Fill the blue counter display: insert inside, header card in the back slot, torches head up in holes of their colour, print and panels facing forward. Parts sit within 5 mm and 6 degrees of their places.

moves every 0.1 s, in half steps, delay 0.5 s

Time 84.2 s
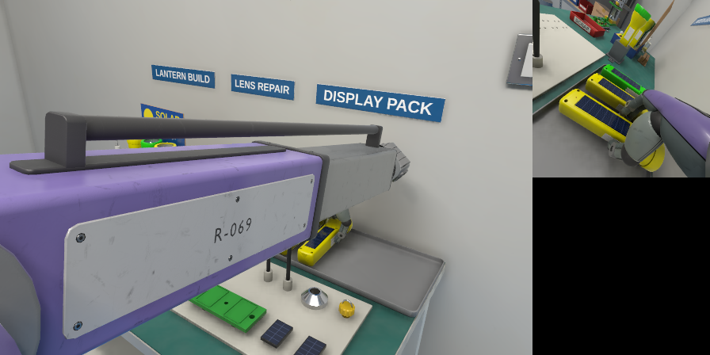C522 R540615446496600495420500560035t515522621i523571623m506572622r492530575l483531567e552560414

R500452500
R494434502504502499500t504530489m500487495r500499496l500501499
R478426514509504495500
R454428532516508492500
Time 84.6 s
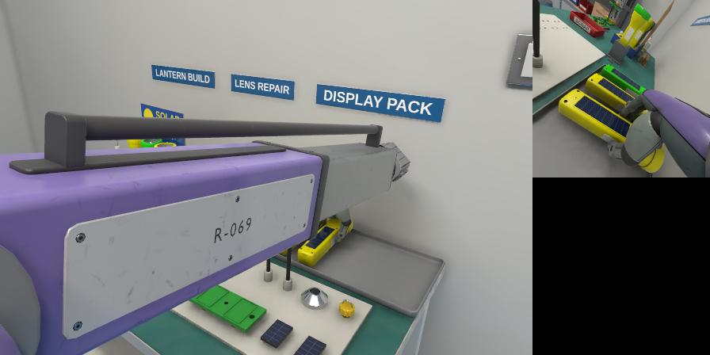C522 R540615446496600495420500560035t515521622i523571623m506571622r492529570l484530561e552560414

R433438550521512488500r500500497l500501499
R419450559525512487500
R414460563527512486500
R411466566529512487500
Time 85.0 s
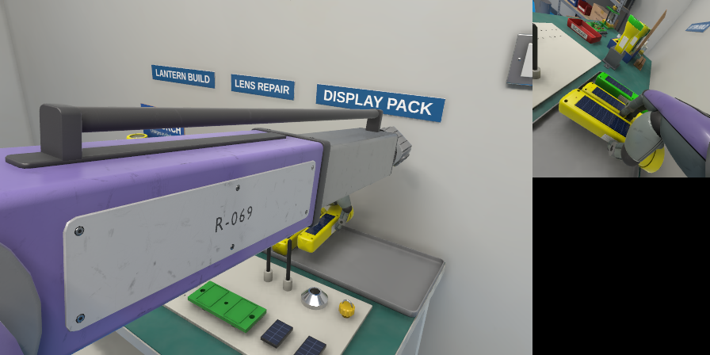C522 R539607446497600496420500560035t515521622i523571623m506571622r492528568l484530559e552553414

R411470566529512487500r500501498
R411472564529510487500
R411472564529510487500
R413472565529512487500
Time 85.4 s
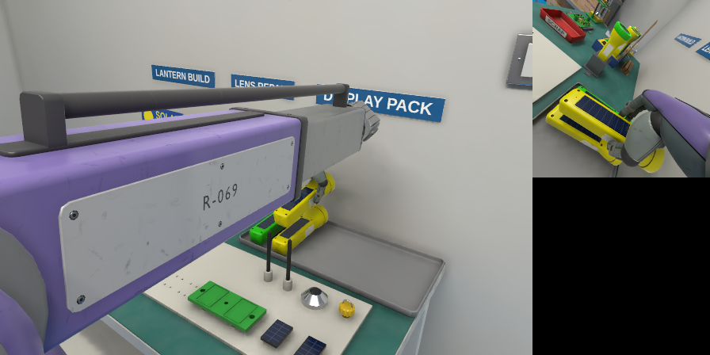C522 R527594456505599509424498565035t515521622i523571623m506571622r492528565l483531557e536542414

R409470567529512487500
R408470563529510487500
R405466554528508488500
R402462540528506490500
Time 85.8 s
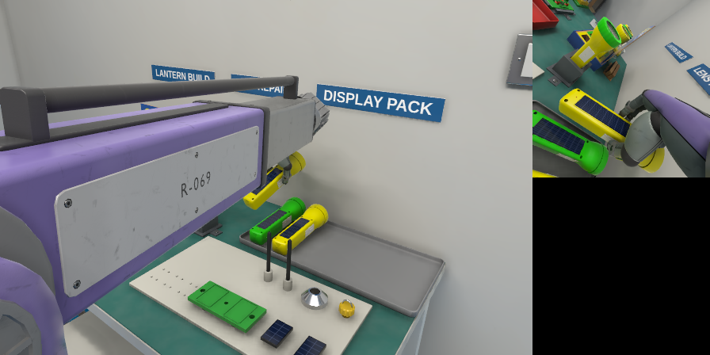C522 R507588473517594529430491570035t515521622i523571623m506571622r492529564l483531557e515539417

R398458518524504489500
R395456493520502491500
R400456466516498490500
R404456445513496489500
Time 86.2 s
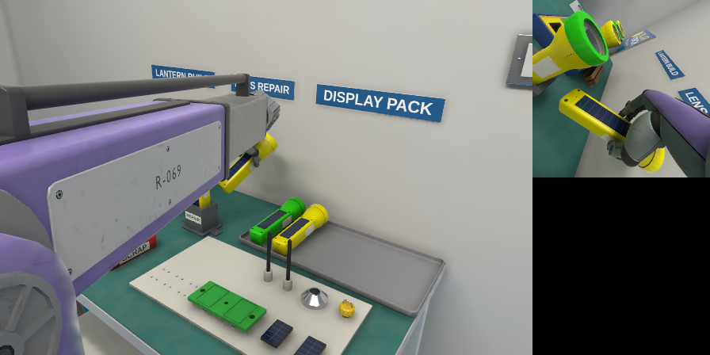C522 R491582485526586543434484573035t515521622i523571623m506571622r492529564l483531557e494539421

R410460435508494487500
R410466433505494483500
R409476442504496482500
R411486460505498479500
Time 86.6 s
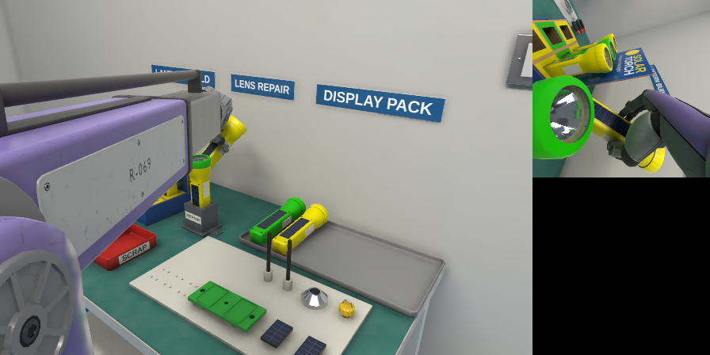C522 R468573490535575557435476572035t515521622i523571623m506571622r492529564l483531557e472538419

R415496482507500478500
R421504499507500478500
R428510513507500478500
R432516523509500478500
